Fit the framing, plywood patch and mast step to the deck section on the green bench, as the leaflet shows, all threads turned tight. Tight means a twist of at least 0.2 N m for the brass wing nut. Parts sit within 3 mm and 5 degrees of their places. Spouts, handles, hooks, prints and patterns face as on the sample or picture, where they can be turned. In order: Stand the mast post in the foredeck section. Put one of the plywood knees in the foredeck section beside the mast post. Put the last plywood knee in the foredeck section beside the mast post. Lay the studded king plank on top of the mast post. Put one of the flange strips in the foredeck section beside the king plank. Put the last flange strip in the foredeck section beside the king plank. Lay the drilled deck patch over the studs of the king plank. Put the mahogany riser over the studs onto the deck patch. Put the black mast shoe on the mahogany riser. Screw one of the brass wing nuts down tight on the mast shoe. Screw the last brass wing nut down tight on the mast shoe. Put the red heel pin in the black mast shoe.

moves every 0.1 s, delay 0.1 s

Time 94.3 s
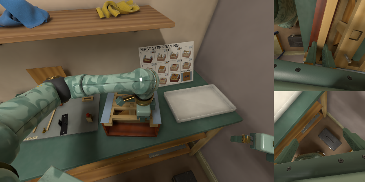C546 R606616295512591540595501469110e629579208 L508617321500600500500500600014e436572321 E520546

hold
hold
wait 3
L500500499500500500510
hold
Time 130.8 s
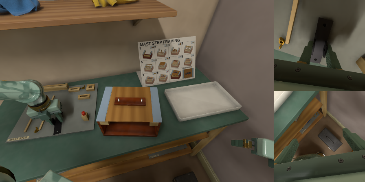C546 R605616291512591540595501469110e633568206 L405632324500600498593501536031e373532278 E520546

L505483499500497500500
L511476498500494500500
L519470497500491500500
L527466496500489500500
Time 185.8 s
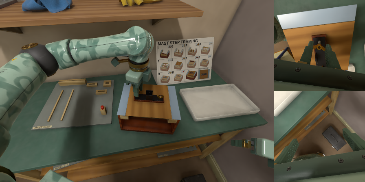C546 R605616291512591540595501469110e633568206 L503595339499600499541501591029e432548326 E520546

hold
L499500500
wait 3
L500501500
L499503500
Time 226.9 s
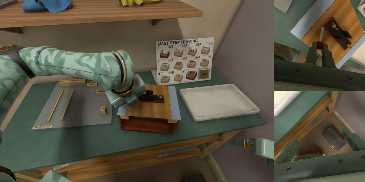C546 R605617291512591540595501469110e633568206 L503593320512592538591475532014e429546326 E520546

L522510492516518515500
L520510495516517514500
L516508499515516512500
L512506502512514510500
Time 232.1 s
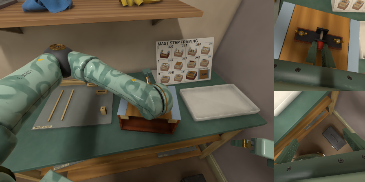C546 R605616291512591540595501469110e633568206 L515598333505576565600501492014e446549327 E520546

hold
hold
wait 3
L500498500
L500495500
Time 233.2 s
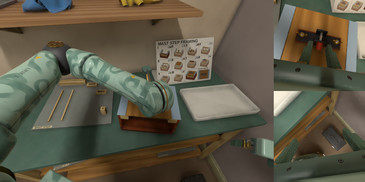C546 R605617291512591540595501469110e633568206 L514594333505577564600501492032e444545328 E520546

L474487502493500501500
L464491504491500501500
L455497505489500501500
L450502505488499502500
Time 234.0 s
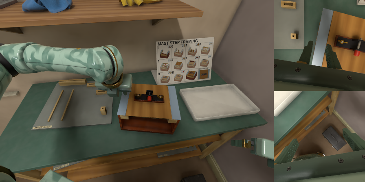C546 R605616291512591540595501469110e633568206 L479591335503593537600500492032e402544314 E520546

L454503499490500502500
L462502498491500501500
L473502498493500501500
L483502499495500501500
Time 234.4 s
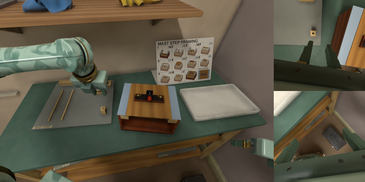C546 R605616291512591540595501469110e633568206 L461593334502597523600500492032e388543303 E520546

L492501499
hold
hold
hold
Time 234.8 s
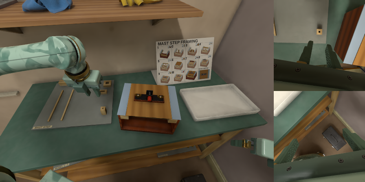C546 R605616291512591540595501469110e633568206 L457593334501598520600500492032e387543301 E520546

hold
hold
hold
hold
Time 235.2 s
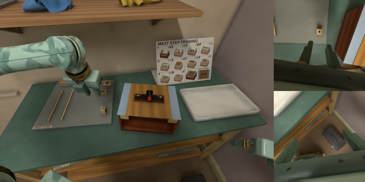C546 R605616291512591540595501469110e633568206 L457593334501598520600500492032e387543302 E520546

hold
hold
hold
hold
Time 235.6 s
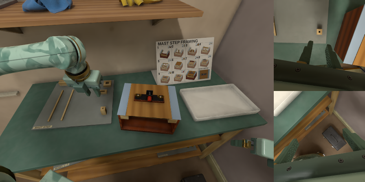C546 R605616291512591540595501469110e633568206 L457593334501598520600500492032e387543302 E520546

done
